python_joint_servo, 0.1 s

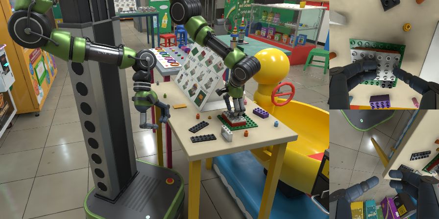R joints -43 -32 105 -26 -88 -16, 257 -153 84, 40 15 -90, 28 92 28, 19, tips 0 -19 130, 12 17 131, -12 17 131. L joints -19 19 44 -20 -98 -29, 460 130 32, 1 0 -100, -63 78 0, 30, tips 0 26 128, 12 -21 127, -12 -21 128. Torso joints 779. Base. Camera 605 -820 542, -39 80 -46, 90 43 -3
right.servo_j([-0.744, -0.558, 1.827, -0.453, -1.533, -0.283])
right.gripper.move(0.019)
right.move_thumb(0.000, -0.019, 0.130)
right.move_index(0.012, 0.017, 0.131)
right.move_middle(-0.012, 0.017, 0.131)
left.servo_j([-0.327, 0.340, 0.769, -0.354, -1.715, -0.500])
left.gripper.move(0.030)
left.move_thumb(0.000, 0.026, 0.128)
left.move_index(0.012, -0.021, 0.127)
left.move_middle(-0.012, -0.021, 0.128)
torso.move(0.779)
base.move(0.000, 0.000, 0.000)

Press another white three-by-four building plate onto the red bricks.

right.servo_j([-0.737, -0.556, 1.833, -0.454, -1.538, -0.294])
right.move_thumb(0.000, -0.019, 0.129)
left.servo_j([-0.326, 0.369, 0.674, -0.348, -1.653, -0.482])
left.gripper.move(0.014)
left.move_thumb(0.000, 0.012, 0.124)
left.move_index(0.012, -0.014, 0.127)
left.move_middle(-0.012, -0.014, 0.127)
torso.move(0.777)
